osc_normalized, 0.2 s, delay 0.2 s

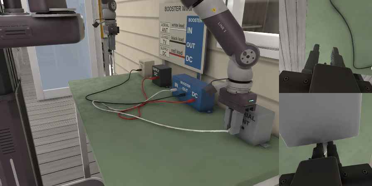R 501 -439 808, -1 0 -100, 0 -100 0, 12. L 367 367 951, 0 1 -100, -1 -100 -1, 30. Base. Camera 25 -872 1145, 35 87 -35, 92 -39 -2

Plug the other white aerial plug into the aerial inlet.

[0.036, 0.003, 0.000, 0.000, 0.000, 0.000, 1.00, 0.000, 0.000, 0.000, 0.000, 0.000, 0.000, 0.36, 0.000, 0.000, 0.000]
